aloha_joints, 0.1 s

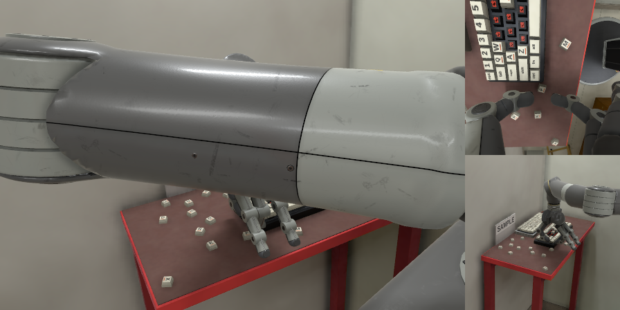R joints -49 81 -83 114 53 98 100, 536 -64 42, -4 1 -100, -97 23 4, 28, tips 0 -27 157, 30 125 157, 0 25 160, -30 124 157. Torso joints 743. Camera 44 319 443, 75 -55 -38, -61 -79 -8
[-0.860, 1.419, -1.448, 1.992, 0.931, 1.703, 1.747, 0.18, 0.000, -0.027, 0.157, 0.030, 0.125, 0.157, 0.000, 0.025, 0.160, -0.030, 0.124, 0.157, 0.743]

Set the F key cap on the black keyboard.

[-0.863, 1.434, -1.429, 1.992, 0.955, 1.696, 1.752, 0.19, 0.000, -0.027, 0.158, 0.030, 0.124, 0.157, 0.000, 0.025, 0.160, -0.030, 0.125, 0.157, 0.744]
